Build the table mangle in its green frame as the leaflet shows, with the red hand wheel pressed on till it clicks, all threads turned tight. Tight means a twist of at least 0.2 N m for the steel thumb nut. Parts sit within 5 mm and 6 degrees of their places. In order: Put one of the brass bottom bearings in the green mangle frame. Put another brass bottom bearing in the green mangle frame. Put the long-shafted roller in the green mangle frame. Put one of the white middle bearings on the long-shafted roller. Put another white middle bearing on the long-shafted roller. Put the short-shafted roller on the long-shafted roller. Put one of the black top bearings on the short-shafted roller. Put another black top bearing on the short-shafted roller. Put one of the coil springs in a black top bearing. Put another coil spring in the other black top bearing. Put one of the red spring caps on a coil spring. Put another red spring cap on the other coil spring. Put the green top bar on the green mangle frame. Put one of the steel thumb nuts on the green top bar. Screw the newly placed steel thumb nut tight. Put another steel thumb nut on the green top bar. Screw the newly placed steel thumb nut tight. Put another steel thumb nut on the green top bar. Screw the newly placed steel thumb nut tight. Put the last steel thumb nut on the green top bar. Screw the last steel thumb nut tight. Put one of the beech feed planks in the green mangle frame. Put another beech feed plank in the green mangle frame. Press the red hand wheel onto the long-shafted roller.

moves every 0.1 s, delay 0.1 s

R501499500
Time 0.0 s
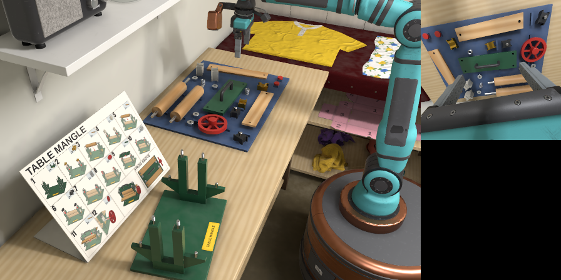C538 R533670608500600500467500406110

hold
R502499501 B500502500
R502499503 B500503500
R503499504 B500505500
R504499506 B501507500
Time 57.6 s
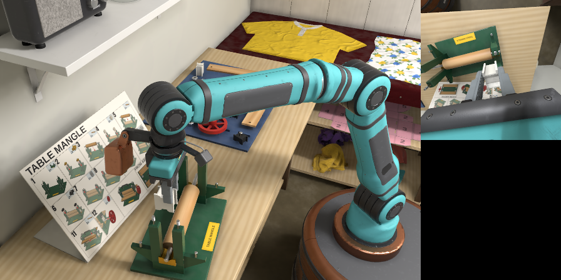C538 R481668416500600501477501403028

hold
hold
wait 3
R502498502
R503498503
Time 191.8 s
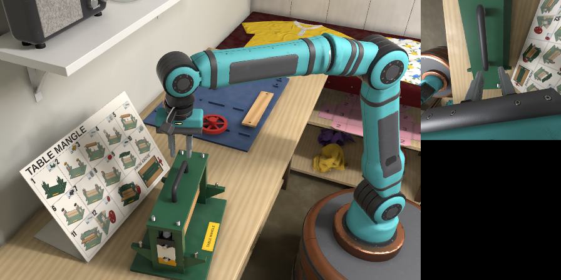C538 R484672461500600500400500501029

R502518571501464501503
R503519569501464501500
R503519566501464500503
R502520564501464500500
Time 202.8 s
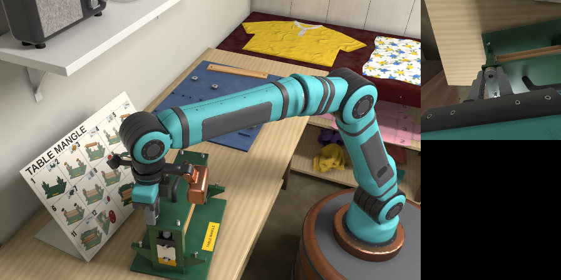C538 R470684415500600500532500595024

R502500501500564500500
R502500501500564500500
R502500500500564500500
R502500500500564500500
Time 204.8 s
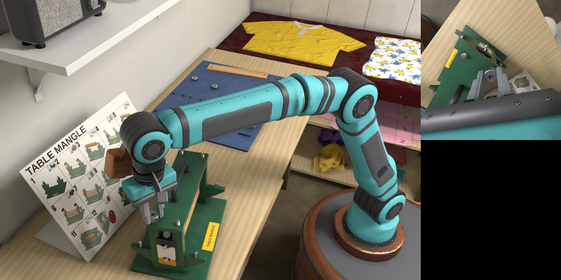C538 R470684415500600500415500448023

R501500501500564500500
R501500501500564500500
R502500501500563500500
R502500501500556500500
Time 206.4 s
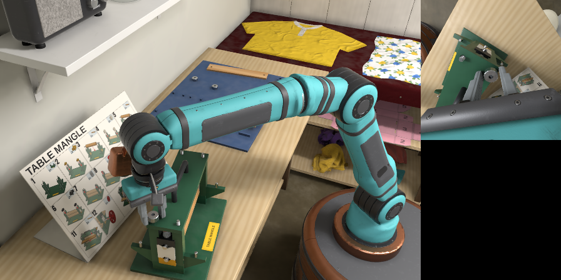C538 R470685415500600500420500440033

R501499500500434500500
R502499500500433500500
R502498501499433500500
R502498501499433500500
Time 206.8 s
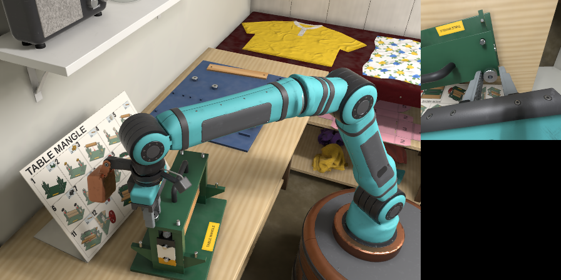C538 R470685415500600500500500400033

R501498501499434500500
R501498501500434500500
R501498501500434500500
R501498501500433500500
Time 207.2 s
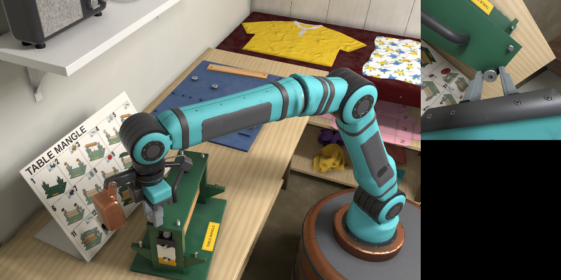C538 R470684415500600500574500432033

R502499501500433500500
R502498501500433500500
R502498501500434500500
R501498500500434500500
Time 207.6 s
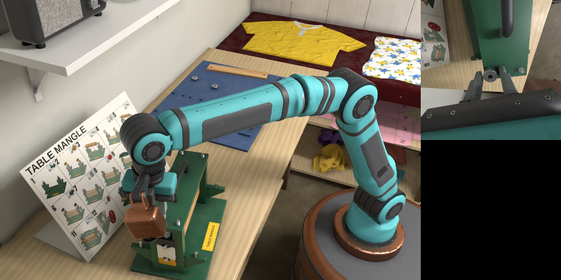C538 R470685415500600501600500509033

R500498500500434500500
R501499500500433500500
R501498501500433499500
R501498501500434499500
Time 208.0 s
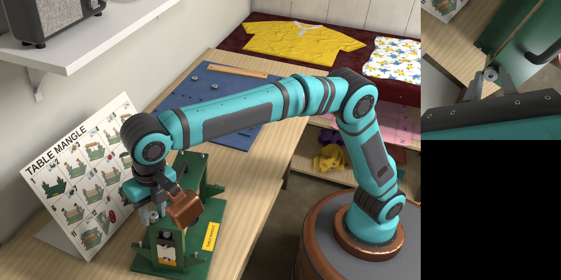C538 R470685415500600500569500572033

R501498501500435500500
R501499501500443500500
R502498501500453500500
R501498500500472500500
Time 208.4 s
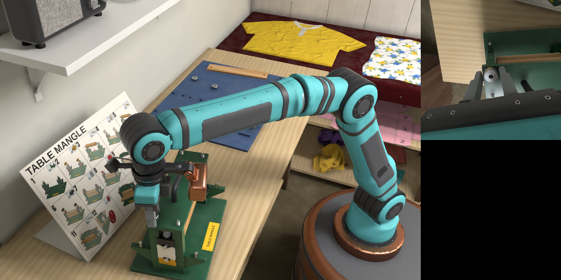C538 R470685416500600500490500599033

R501499500500487500500
hold
hold
hold
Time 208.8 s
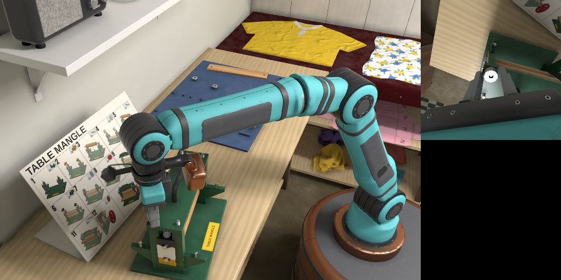C538 R470685415500600500472500596033

R501498501500514500480
R501498501500529500500
R501498501500547500500
R502498501500558500500
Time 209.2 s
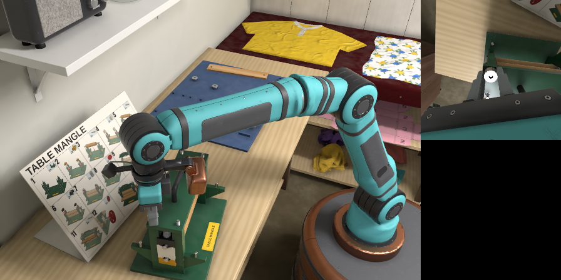C538 R470685416500600500493500600024

R502498501500565500500
R502498500500567500500
R502498500500567500500
R502498500500566500500
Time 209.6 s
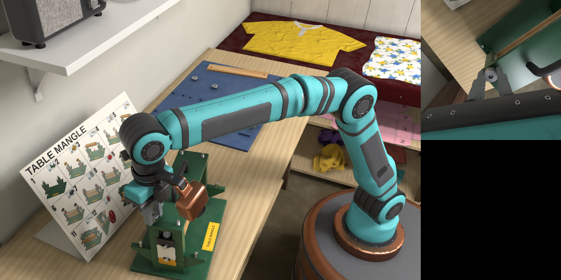C538 R470685416500600500566500575023

R502498500500566500500
R502498500500566500500
R502498500500567500500
R502498500500567500500
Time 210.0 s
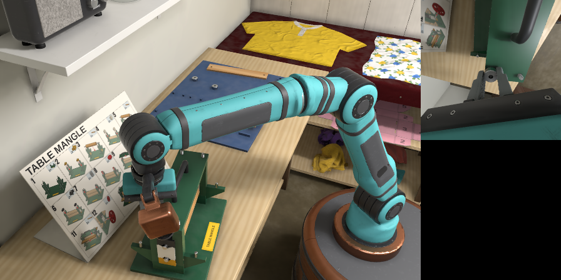C538 R470685416500600500600500503023

R502498500500567500500
R502498500500566500500
R502498500500566500500
R502498500500567500500
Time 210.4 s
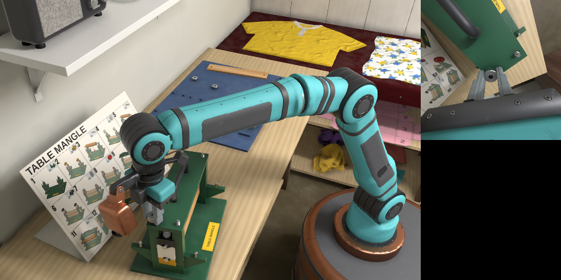C538 R470685416500600500570500429023

R502498500500567500500
R501498500500567500500
R501498500500566500500
R501498500500567500500
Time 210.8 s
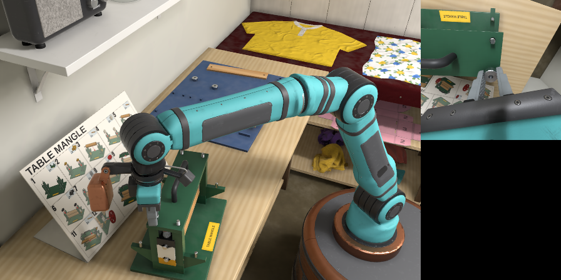C538 R470685416500600500495500400023

R501498500500567500500
R501498500500567500500
R501498500500566500500
R501498500500566500500
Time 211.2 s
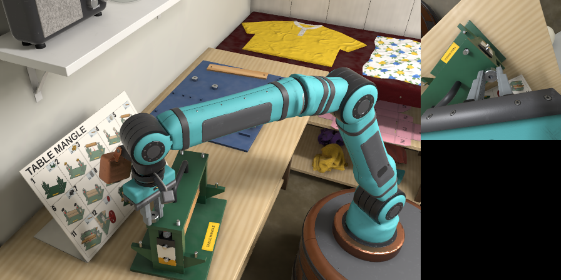C538 R470685415500600500423500436023

R501498500500566500500
R501498500500567500500
R501498500500567500500
R501498500500565500500
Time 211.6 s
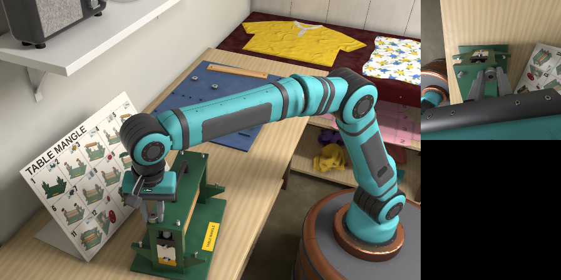C538 R470685415500600500401500513023

R501498500500557500500
R501498501500544500500
R501498501500515500500
R501498501500485500510
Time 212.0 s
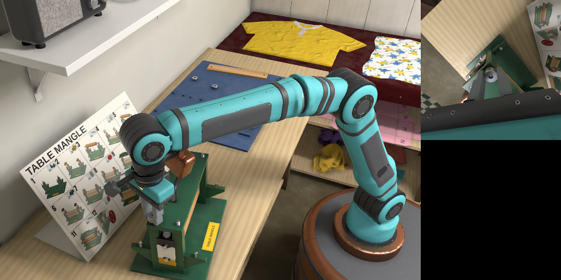C538 R470685416500600500430500571023

R501498500500458500500
R501498500500443501500
R502498500500435501500
R502498501500433500500
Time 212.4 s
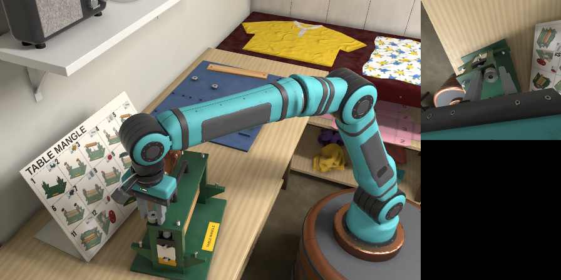C538 R470685415500600500404500529033

R502498501500433500500
R501499500500434500500
R501499500499434500500
R502498500499434500500
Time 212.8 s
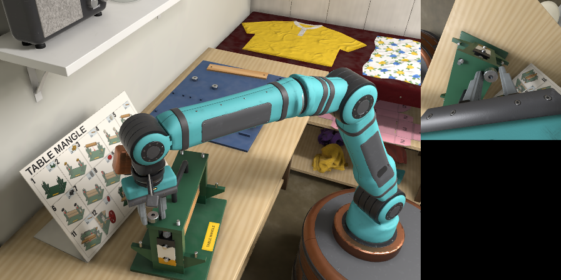C538 R470685415500600500414500449033

R501498501500433500500
R502498501500433501500
R501498501500433501500
R502498501499434500500
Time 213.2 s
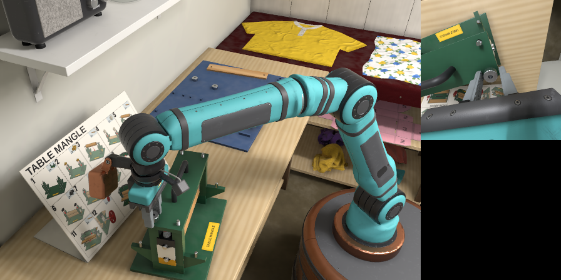C538 R470685415500600500490500401033

R501498501499434500500
R501499501500434500500
R501499501500433500500
R502498500500433500500
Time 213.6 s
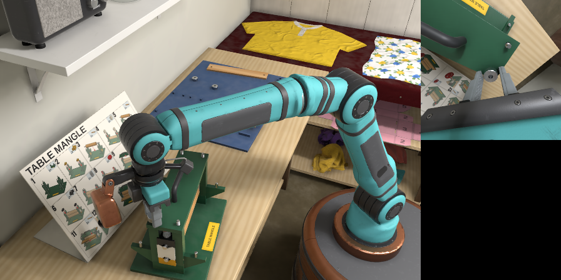C538 R470685415500600500558500418033

R502498500500433500500
R502498501500434500500
R501498501500434500500
R501498501500434499500
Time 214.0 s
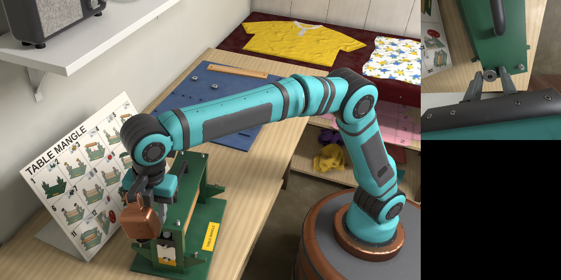C538 R470685415500600501599500487033

R501498501500433499500
R501499501500433500500
R501498501500433500500
R501498501500434500500
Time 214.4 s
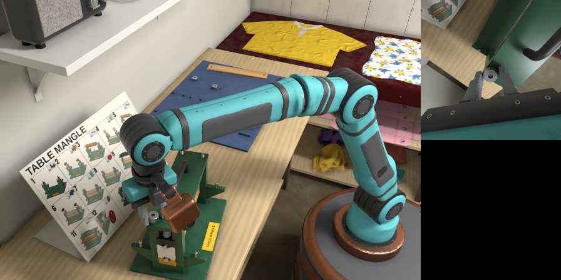C538 R470685416500600500577500564033

R501498500500434500500
R501499500500435500500
R501498500500442500500
R501498501500453500500
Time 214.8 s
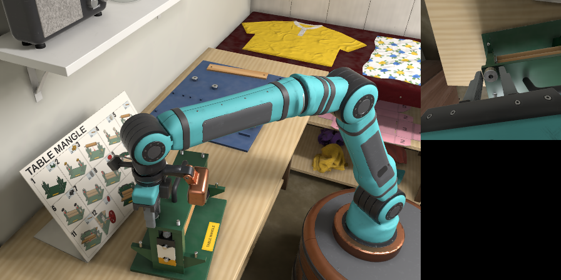C538 R470685415500600500506500600033

R501498501500472500500
R501498501500487500500
hold
hold
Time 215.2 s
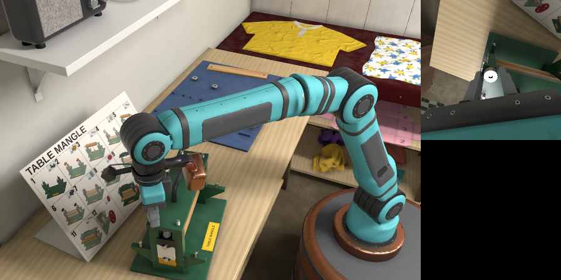C538 R470685416500600500472500596033

hold
R502499501500514500480
R502499500500530500500
R502499500500548500500
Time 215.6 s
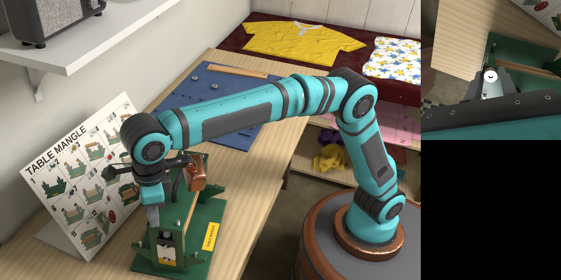C538 R470685416500600500480500598025

R502498500500558500500
R502498501500564500500
R501498501500566500500
R501498501500567500500
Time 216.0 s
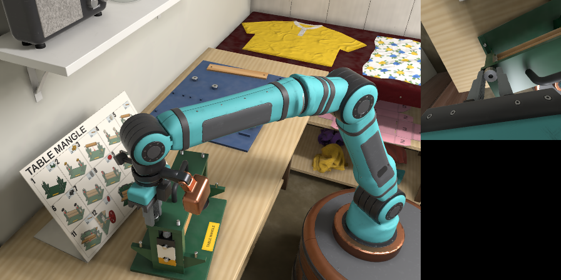C538 R470685415500600500557500582023

R501498501500567500500
R502499501500567500500
R502499501500566500500
R502499501500566500500
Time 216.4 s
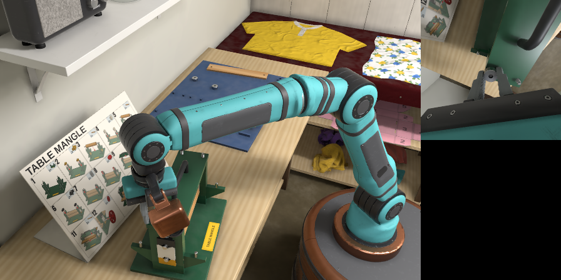C538 R470685415500600500597500523023

R502499501500566500500
R502498501500567500500
R502498500500567500500
R502498500500567500500
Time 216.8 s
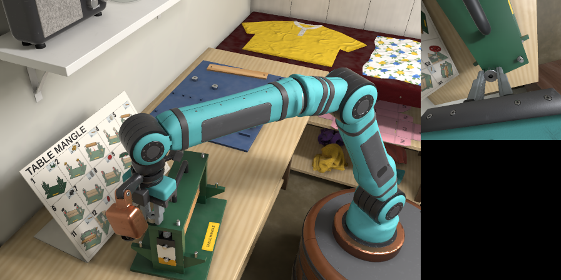C538 R470685415500600500583500444023

R502498500500567500500
R502498500500566500500
R502498500500566500500
R502498500500566500500
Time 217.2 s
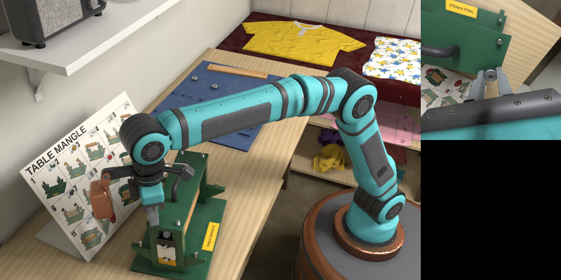C538 R470685415500600500515500401023

R502499500500567500500
R502499500500567500500
R502499500500567500500
R502499500500566500500
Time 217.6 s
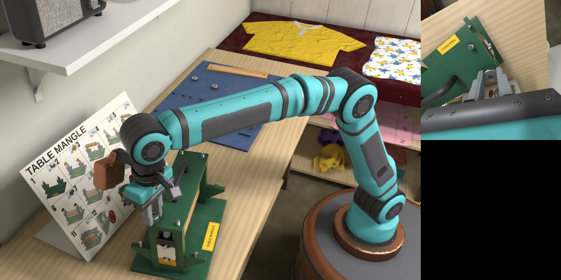C538 R470685416500600500438500422023

R502499500500566500500
R502498500500567500500
R501498500500567500500
R501498500500567500500
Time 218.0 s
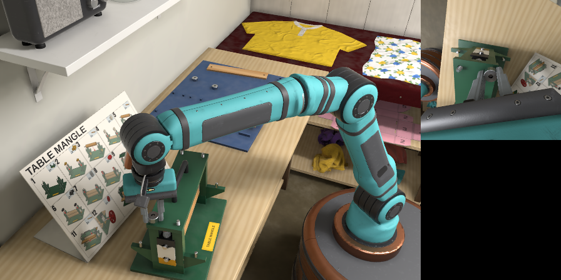C538 R470685416500600500400500493023

R501498500500565500500
R501498500500557500500
R501498500500544500500
R501498500500515500500
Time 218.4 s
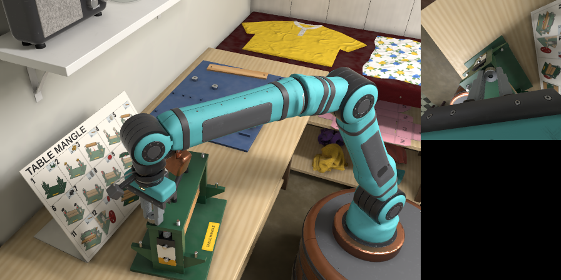C538 R470685416500600500423500564023

R501498500500485500510
R501498500500457500500
R501498500500442500500
R501499500500435500500
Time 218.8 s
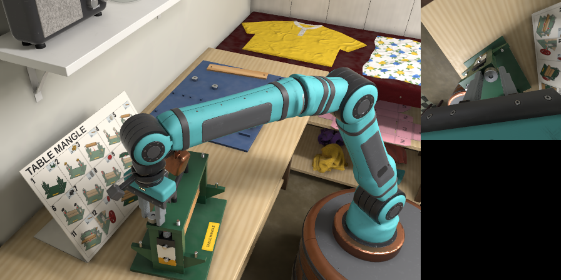C538 R470685415500600500408500538033

R502499500500433500500
R502499500500433500500
R502498501500433500500
R501498501500434501500
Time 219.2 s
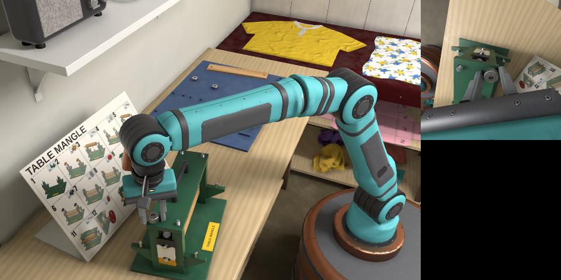C538 R470685415500600500405500467033

R501498501499434501500
R501498500499434500500
R502498501500433500500
R501498501500433500500
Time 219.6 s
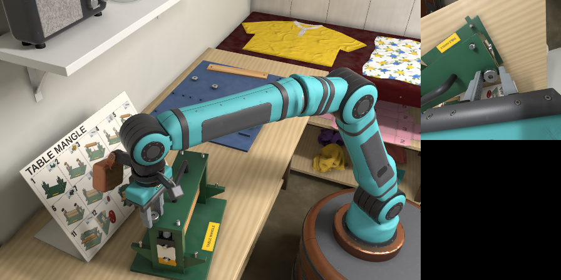C538 R470685415501600500469500405033

R502498501500433500500
R501498501499434500500
R502499500499434500500
R502499501499434500500
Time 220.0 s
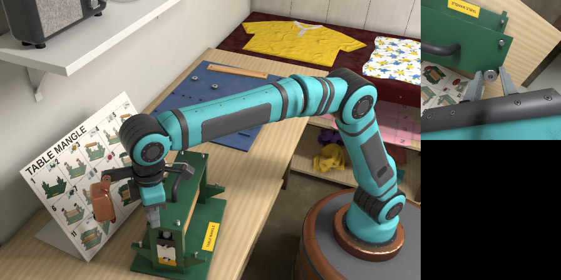C538 R470685415501600500540500408033

R502498501500433500500
R501498501500433500500
R501498500500433500500
R501498500499434500500
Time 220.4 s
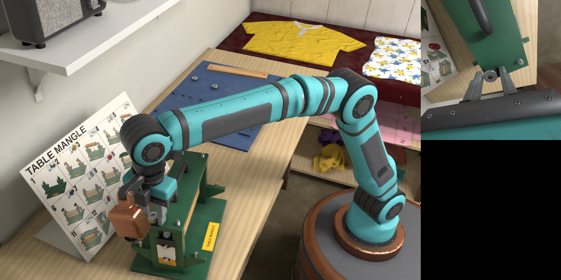C538 R470685415500600500594500467033

R501498501500434500500
R501498501500434500500
R501498501500433500500
R501498501500433500500
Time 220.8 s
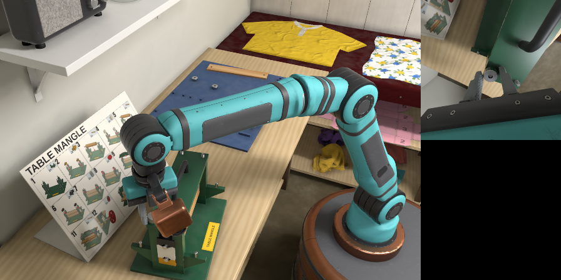C538 R470685415500600500588500547033

R501498501500433500500
R501499501500434500500
R501499500500435500500
R501499500500443500500
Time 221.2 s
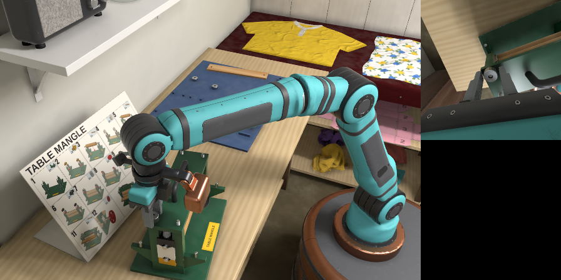C538 R470685416500600500525500597033

R501498500500453500500
R501498501501471500500
hold
R502498501
